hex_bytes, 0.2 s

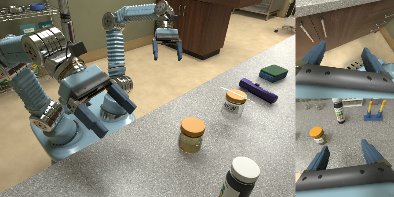R -57 290 347, 72 50 -47, -54 -2 -84, 84. L 97 370 855, 7 66 -75, -99 -5 -14, 94. Camera 1312, 2 57 82, 100 -3 0

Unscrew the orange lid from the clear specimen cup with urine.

8C77838B97C181A82D1B4800800800800800800000
